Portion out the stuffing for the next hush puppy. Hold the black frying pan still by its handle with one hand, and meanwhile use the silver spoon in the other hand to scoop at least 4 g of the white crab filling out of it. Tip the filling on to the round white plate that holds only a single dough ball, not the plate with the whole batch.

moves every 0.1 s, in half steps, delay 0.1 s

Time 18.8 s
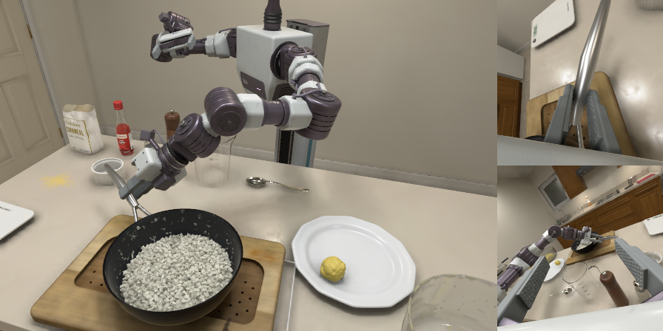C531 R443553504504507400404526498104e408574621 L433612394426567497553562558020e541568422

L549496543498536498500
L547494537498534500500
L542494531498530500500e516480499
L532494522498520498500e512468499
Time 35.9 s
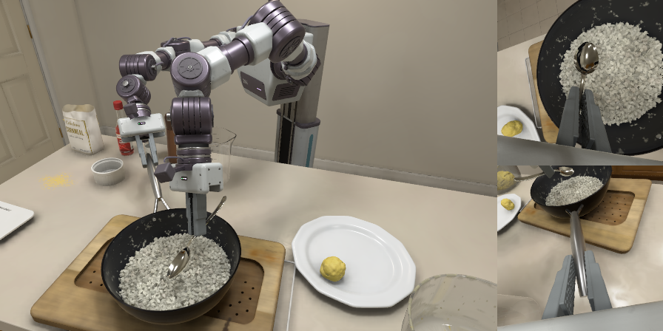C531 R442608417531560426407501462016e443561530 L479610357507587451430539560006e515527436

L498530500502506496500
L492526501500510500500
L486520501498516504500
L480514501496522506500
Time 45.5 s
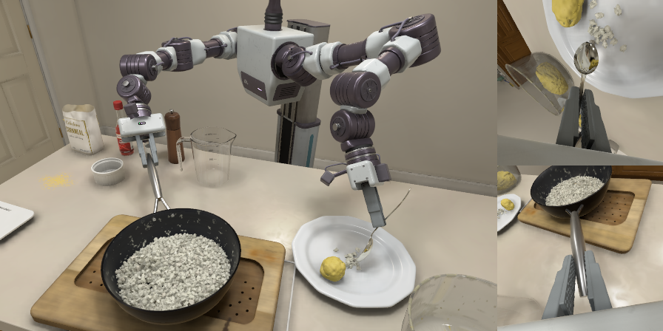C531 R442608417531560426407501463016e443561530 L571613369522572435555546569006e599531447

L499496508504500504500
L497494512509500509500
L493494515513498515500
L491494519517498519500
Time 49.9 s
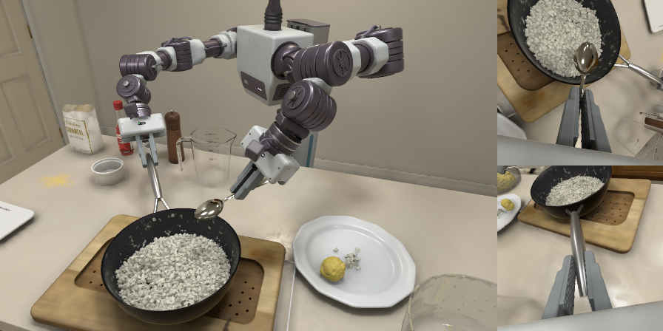C531 R442608417531560426407501462016e442561530 L491598375443582493445469578006e573535431

L414498474511468507500
L420504477511470507500
L433514481513474507500
L445524486516480505500
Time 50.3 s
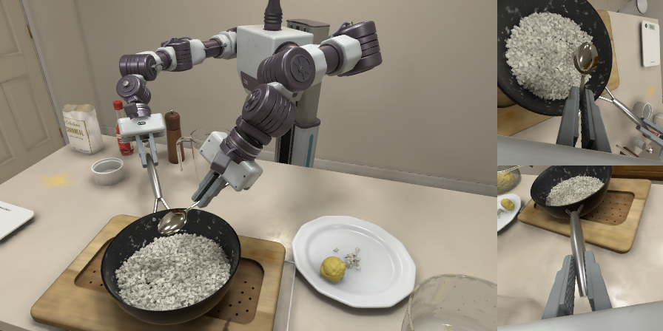C531 R442608417531560426407501462016e442561530 L474599369442581488431460560006e559533428

L463534492518490503500
L476542498518496501500
L490544499518498499500
L496544500516500499500
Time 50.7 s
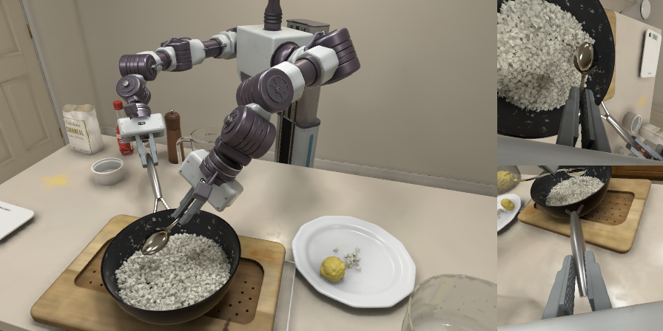C531 R442608417531560426407501462016e442561530 L466607367442581494427452549006e547537426

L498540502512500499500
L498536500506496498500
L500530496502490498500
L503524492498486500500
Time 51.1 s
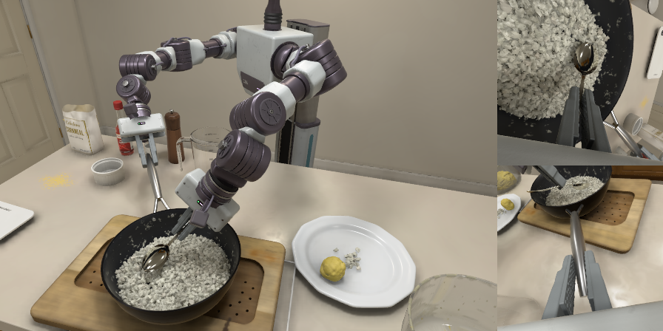C531 R442608417531560426407501462016e442561530 L465616366444583500425449543006e540543425

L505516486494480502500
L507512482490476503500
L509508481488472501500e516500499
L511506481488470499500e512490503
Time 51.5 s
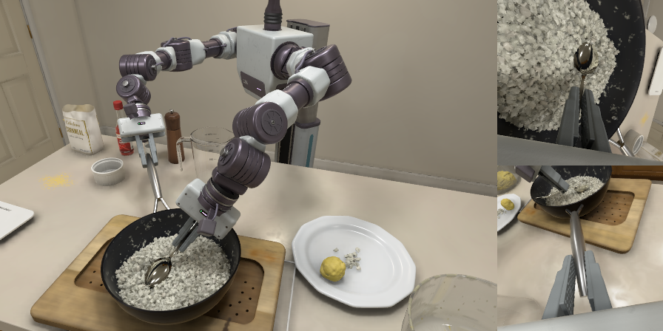C531 R442608417531560426407501462016e442561530 L466620362444582488420450534006e543545424

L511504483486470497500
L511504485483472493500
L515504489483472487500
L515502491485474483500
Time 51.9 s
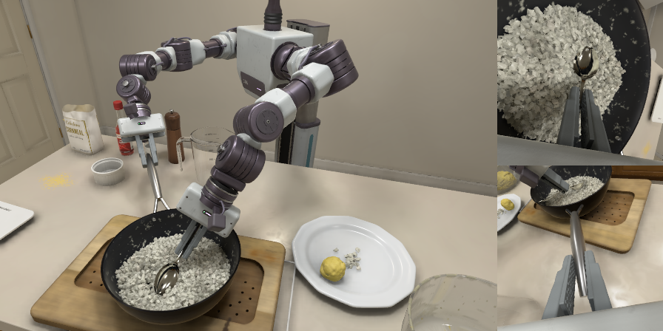C531 R442608417531560426407501462016e443561530 L468622358451581468413456521005e546542425

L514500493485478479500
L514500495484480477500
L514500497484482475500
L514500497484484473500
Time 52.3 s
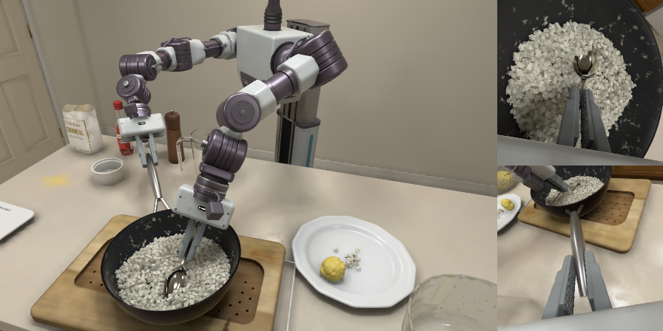C531 R442608417531560426407501462016e443561530 L471623356469583453405471511005e539538426

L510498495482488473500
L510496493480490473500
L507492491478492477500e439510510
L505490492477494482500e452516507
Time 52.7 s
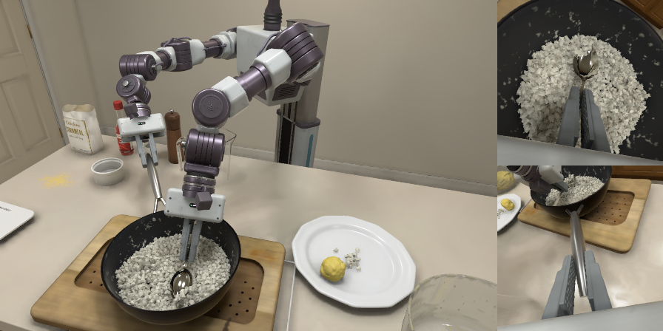C531 R442608417531560426407501462016e443561530 L473623354489580441401491505005e527536429

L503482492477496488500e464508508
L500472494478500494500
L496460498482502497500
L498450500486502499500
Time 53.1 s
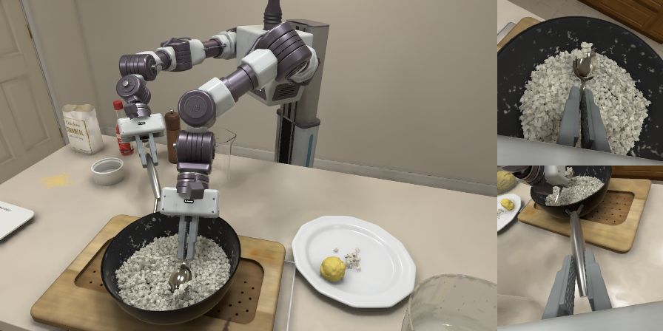C531 R442608417531560426407501462016e442561530 L472619352496570429400499504005e521536430

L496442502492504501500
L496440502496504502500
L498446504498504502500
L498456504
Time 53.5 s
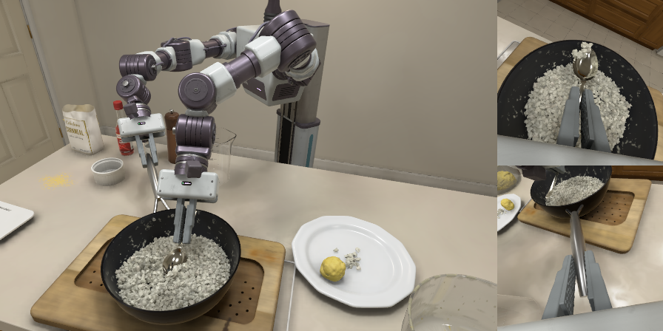C531 R442608417531560426407501462016e443561530 L471608352494566425400498507005e523530432

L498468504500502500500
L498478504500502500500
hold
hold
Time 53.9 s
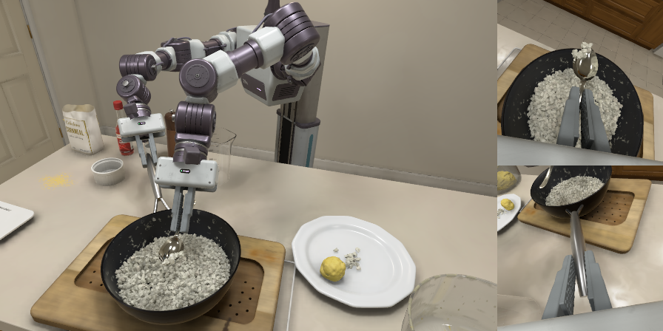C531 R442608417531560426407501462016e443561530 L471603352492566425400498509005e525527433

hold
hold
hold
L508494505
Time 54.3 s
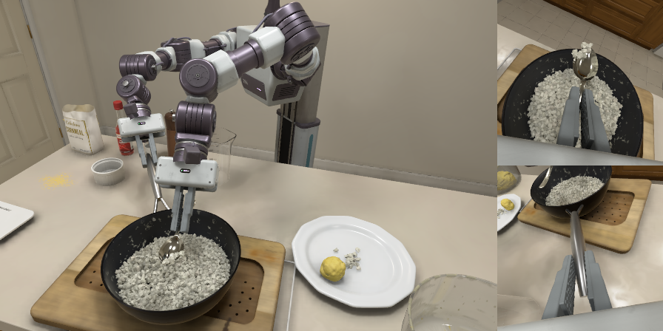C531 R442608417531560426407501462016e443561530 L471603352492566425400498509005e525527433

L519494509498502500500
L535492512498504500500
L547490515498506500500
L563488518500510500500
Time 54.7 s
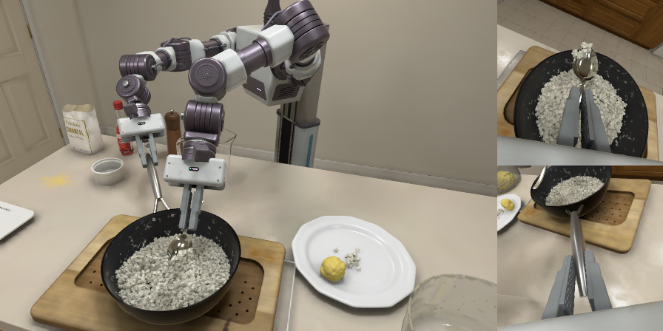C531 R442608417531560426407501462016e443561530 L475602353491565425401498511005e529526432

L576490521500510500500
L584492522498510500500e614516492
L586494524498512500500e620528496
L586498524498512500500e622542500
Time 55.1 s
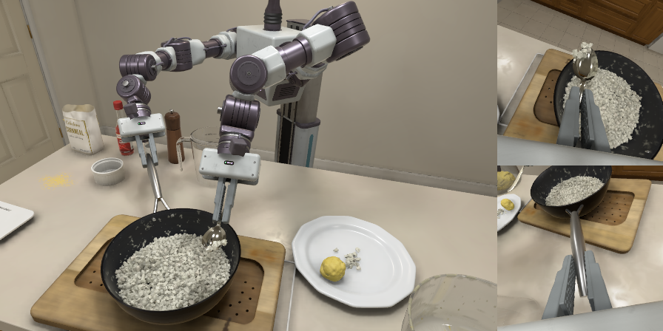C531 R442608417531560426407501462016e443561530 L491600357485565425402498518005e550525431

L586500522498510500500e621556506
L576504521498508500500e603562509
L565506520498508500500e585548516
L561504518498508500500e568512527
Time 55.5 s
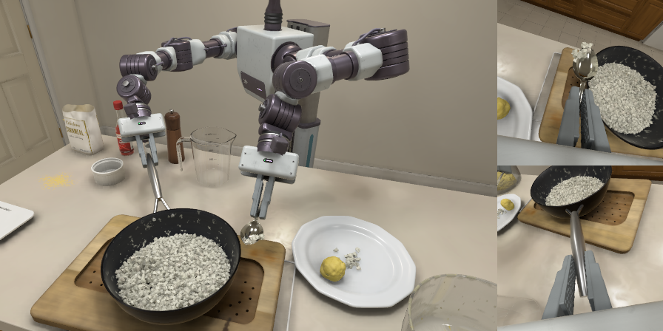C531 R442608417531560426407501463016e443561530 L507601361478564426403498526005e577536432

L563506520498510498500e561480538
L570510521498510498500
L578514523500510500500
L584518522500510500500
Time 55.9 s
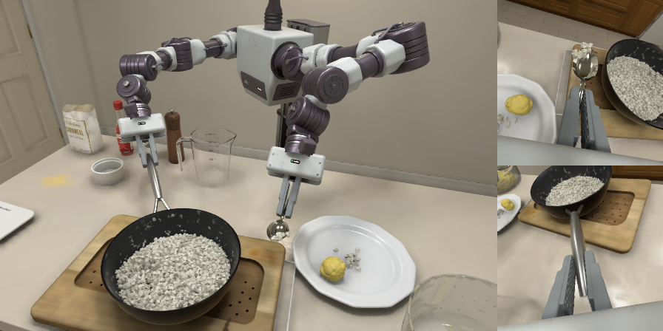C531 R442608417531560426407501462016e443561530 L520603365474563427405498533005e590534440

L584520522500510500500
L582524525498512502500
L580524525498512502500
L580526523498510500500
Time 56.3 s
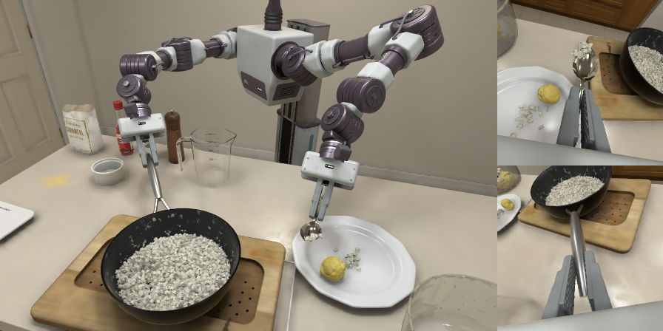C531 R442608417531560426407501463016e443561530 L537608369467562429408498540005e601527451

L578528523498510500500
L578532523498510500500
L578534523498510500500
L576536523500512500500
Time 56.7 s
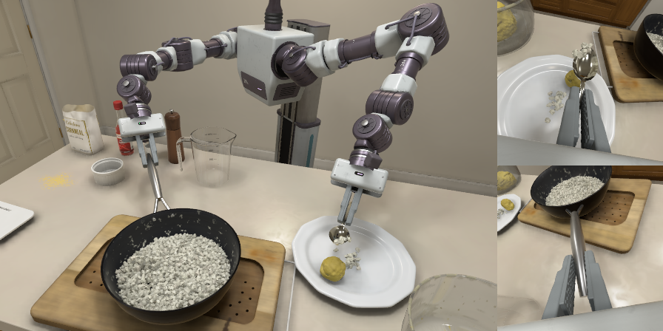C531 R442608417531560426407501463016e443561530 L553615373462561431412498547005e609527460

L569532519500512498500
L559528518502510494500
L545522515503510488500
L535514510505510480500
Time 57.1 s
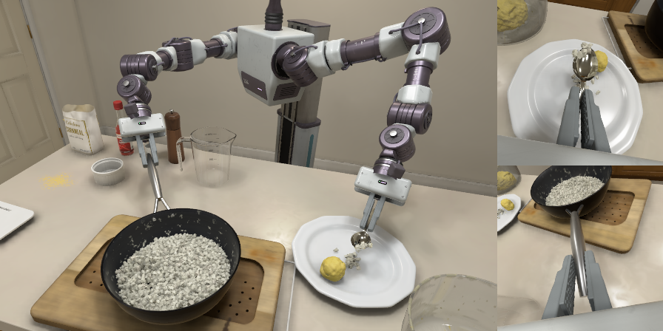C531 R442608417531560426407501463016e443561530 L567621376458563434416500554005e613530464

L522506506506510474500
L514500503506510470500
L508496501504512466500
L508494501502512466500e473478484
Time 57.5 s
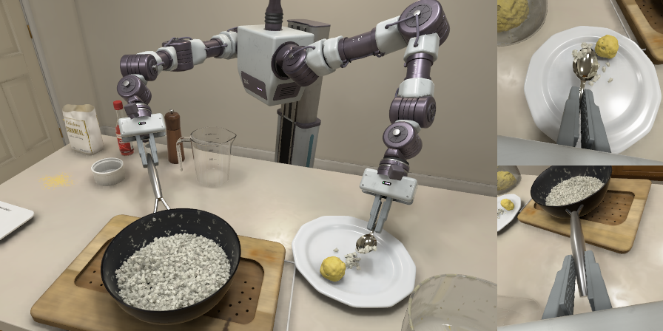C531 R442608417531560426407501463016e443561530 L571623377467573440422514560005e609525462

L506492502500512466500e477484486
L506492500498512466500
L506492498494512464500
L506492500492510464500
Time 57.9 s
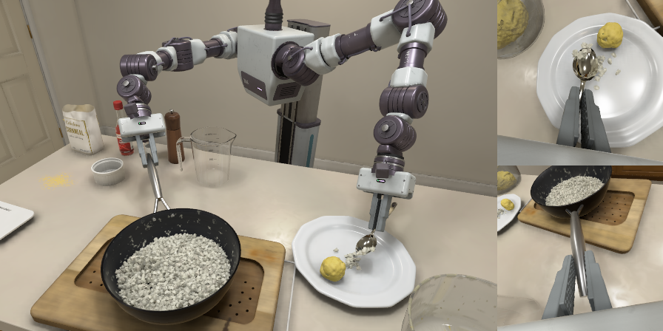C531 R442608417531560426407501463016e443561530 L572622376480579442433533567005e604520459

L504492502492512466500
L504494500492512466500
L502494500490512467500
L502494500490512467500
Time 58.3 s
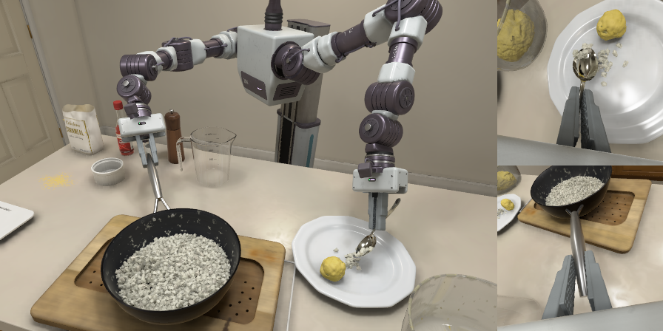C531 R442608417531560426407501463016e443561530 L573621376495578438450552569005e597516456

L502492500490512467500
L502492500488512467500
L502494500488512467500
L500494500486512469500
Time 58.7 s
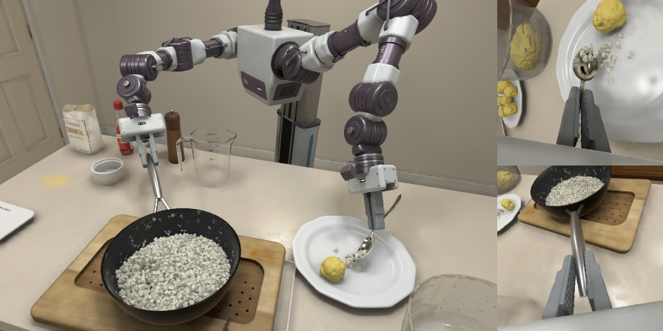C531 R442608417531560426407501463016e443561530 L573620375507573432470567568005e591514452

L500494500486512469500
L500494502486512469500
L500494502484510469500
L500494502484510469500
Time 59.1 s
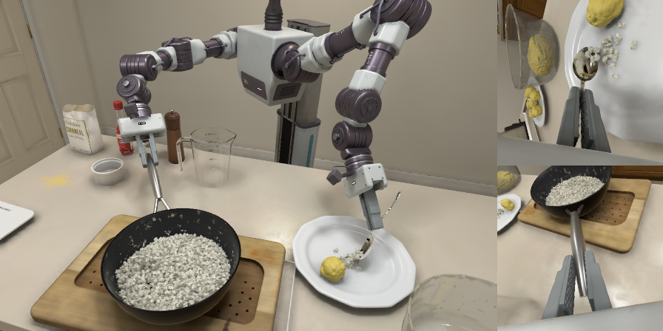C531 R442608417531560426407501463016e443561530 L573619374517563424493578563005e586516448

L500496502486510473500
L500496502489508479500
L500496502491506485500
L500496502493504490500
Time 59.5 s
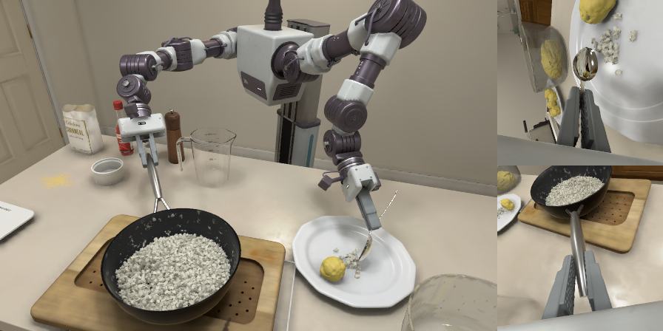C531 R442608417531560426407501462016e443561530 L572619374522552417511583555005e582520443

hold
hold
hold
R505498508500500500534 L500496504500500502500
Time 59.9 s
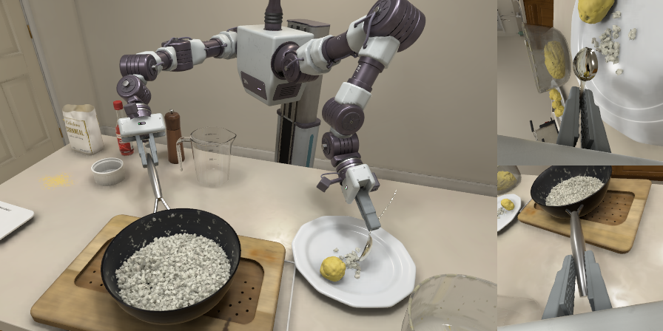C531 R442608417531560426407501462016e443561530 L572619374522550416514583553005e581521441

L498496506502500506500
L497494508507500512500
L495494510511500517500
L493492513514500523500
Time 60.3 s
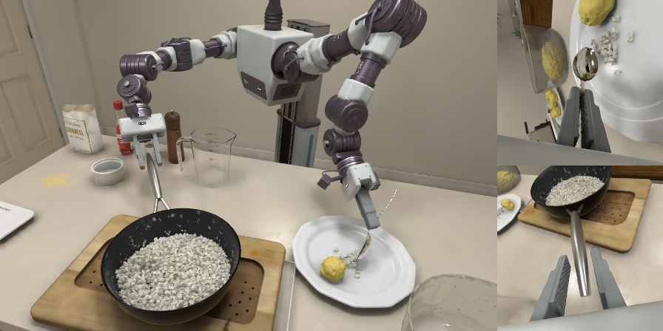C531 R442608418531560426407501463036e442561530 L572619375520554418509582556005e582519443

L491492515516500529500
R501494510 L489490515518500533500
R497488516 L489490515518500533500
R494478524 L489488515518498533500
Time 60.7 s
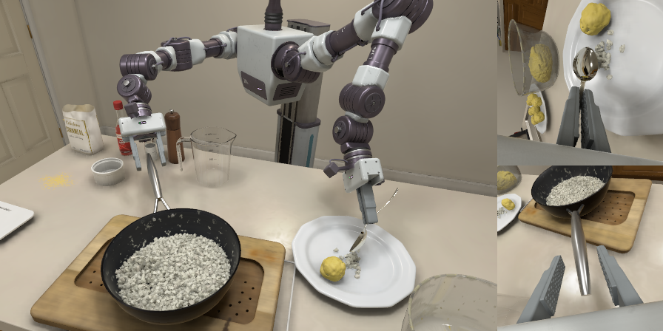C531 R442607418531560426407501462050e442561531 L570618377507566425493575566005e588513450

R490470533 L487488517520498533500
R489456539 L487488517520500531500
R487444541500500500540 L487488517518500533500
R489434539500498500540 L487486517518500533500
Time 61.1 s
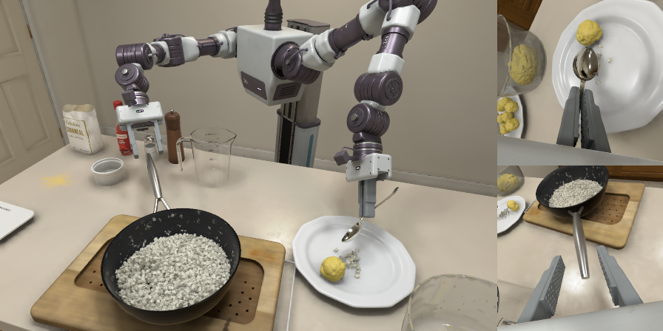C531 R440600424530560426407501463050e434560537 L567616380492576435476562575005e593510458

R490428537500498500540 L489486517518500533500
R492426531500500500540 L489486515518498531500
R492434529500500500536 L487486515518498533500
R492448527 L487486517518500533500
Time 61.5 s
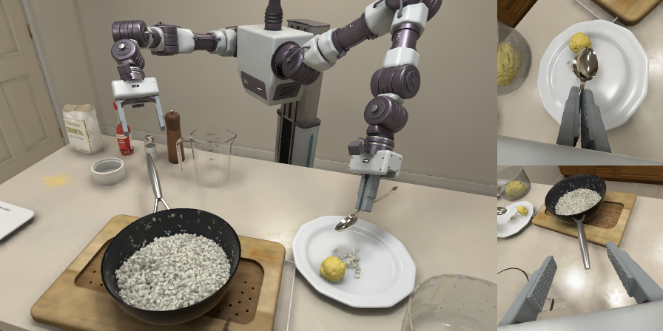C531 R437586430530560426407501463082e429552543 L564613383474580445463544582005e599510463

R494462522 L485486517518500533500
R495478518 L483484519518500531500
R497490514 L482488523518502529500
L474492536516508525500
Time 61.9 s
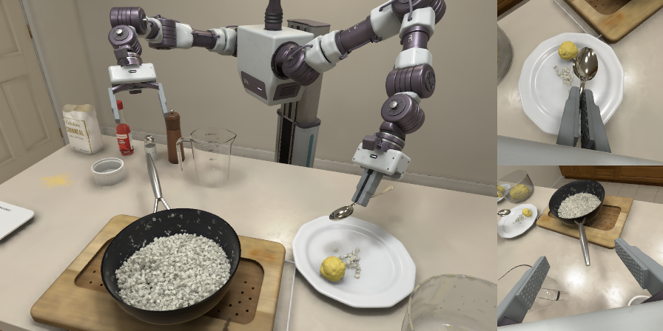C531 R436579434530560426407501462104e427547546 L561611386456578456455523586005e605514467

L467498550515516521500
L460504567513522517500
L453510579511528513500
L446514588509534509500
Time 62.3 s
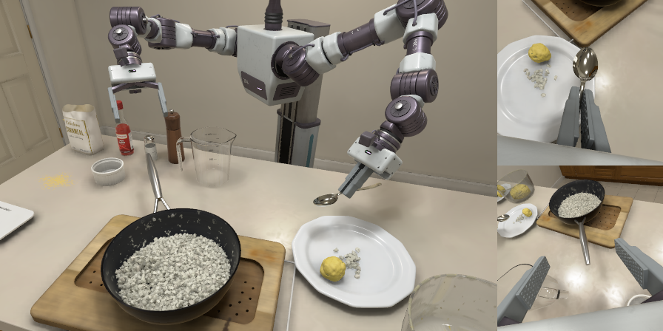C531 R436579434531560426407501462104e427547547 L554611397441575471464508593005e609517469

L444516594509536507500
L444520598510538505500
L444520598510538505500
L446518596510536503500
